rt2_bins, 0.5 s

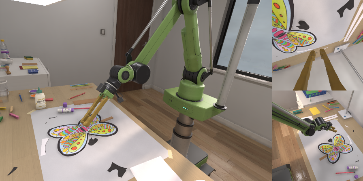R 871 65 886, 67 12 -73, -2 99 15, 16. Camera 1067 626 1263, -58 -73 -35, -80 59 11

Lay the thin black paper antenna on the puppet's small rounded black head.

0 155 92 119 61 135 157 212
